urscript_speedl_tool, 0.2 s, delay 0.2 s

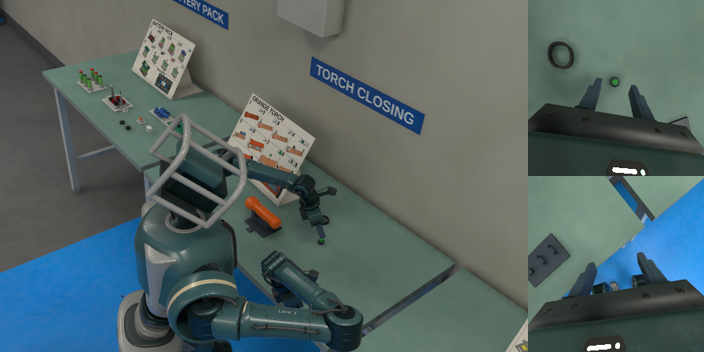R 170 1247 1107, 41 91 8, 19 0 -98, 72. L 265 1275 1501, 37 93 5, 12 0 -99, 48. Base. Camera 1339, 3 58 82, 100 -5 0

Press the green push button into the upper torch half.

speedl(in_tool([0.000, 0.000, 0.000, 0.00, 0.00, 0.00]), a=5) # right
rq_move(88) # right
speedl(in_tool([-0.010, -0.002, 0.082, 0.02, 0.00, -0.04]), a=5) # left
rq_move(143) # left
set_base([0.000, 0.000, 0.00])
